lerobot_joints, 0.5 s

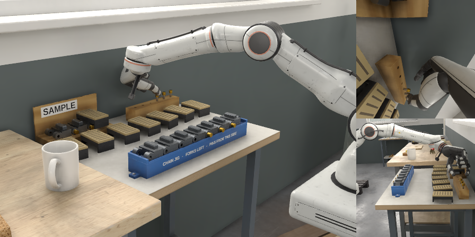R joints -16 53 55 -87 65 9, 885 -1 100, 4 -82 -58, 100 5 0, 31, tips 21 30 176, 22 103 178, 9 62 105, -14 57 94, -31 55 85. Torso joints 430. Base. Camera -285 1168 538, 63 -71 -32, -75 -66 2
{"j1.pos": -15.5, "j2.pos": 52.9, "j3.pos": 55.4, "j4.pos": -86.5, "j5.pos": 65.4, "j6.pos": 9.2, "grip.pos": 23, "thumb_x.pos": 21.4, "thumb_y.pos": 30.2, "thumb_z.pos": 176.3, "index_x.pos": 21.6, "index_y.pos": 103.4, "index_z.pos": 178.2, "middle_x.pos": 8.8, "middle_y.pos": 61.6, "middle_z.pos": 105.3, "ring_x.pos": -13.8, "ring_y.pos": 56.9, "ring_z.pos": 94.0, "little_x.pos": -30.6, "little_y.pos": 55.5, "little_z.pos": 84.8, "t1.pos": 429.8, "forward.pos": 0.0, "left.pos": 0.0, "turn_left.pos": 0.0}

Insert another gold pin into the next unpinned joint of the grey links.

{"j1.pos": -14.3, "j2.pos": 52.5, "j3.pos": 57.7, "j4.pos": -88.0, "j5.pos": 63.7, "j6.pos": 12.2, "grip.pos": 10, "thumb_x.pos": 21.5, "thumb_y.pos": 42.2, "thumb_z.pos": 176.3, "index_x.pos": 21.7, "index_y.pos": 89.1, "index_z.pos": 178.3, "middle_x.pos": 8.7, "middle_y.pos": 61.8, "middle_z.pos": 105.6, "ring_x.pos": -13.9, "ring_y.pos": 56.9, "ring_z.pos": 94.0, "little_x.pos": -30.3, "little_y.pos": 55.5, "little_z.pos": 84.9, "t1.pos": 429.8, "forward.pos": 0.3, "left.pos": 0.1, "turn_left.pos": 0.0}
